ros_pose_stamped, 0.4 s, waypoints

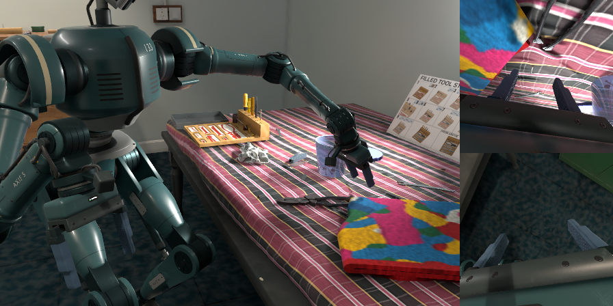R 454 -316 178, 34 0 -94, 22 -97 8, 110. L 526 512 78, 21 42 -88, -89 45 0, 64. Base. Camera 985 -607 575, -62 70 -34, 75 66 0
right_pose: {position: {x: 0.4536, y: -0.3157, z: 0.1783}, orientation: {x: 0.978, y: 0.114, z: 0.173, w: 0.020}}
right_gripper: {position: 0.1100}
left_pose: {position: {x: 0.5263, y: 0.5115, z: 0.0784}, orientation: {x: -0.510, y: 0.825, z: 0.127, w: 0.208}}
left_gripper: {position: 0.0640}
base: {forward: 0.0000, left: 0.0000, turn_left: 0.000}

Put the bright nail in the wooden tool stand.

right_pose: {position: {x: 0.4536, y: -0.3157, z: 0.1781}, orientation: {x: 0.978, y: 0.114, z: 0.173, w: 0.020}}
left_pose: {position: {x: 0.5451, y: 0.5280, z: 0.0688}, orientation: {x: -0.510, y: 0.825, z: 0.126, w: 0.211}}
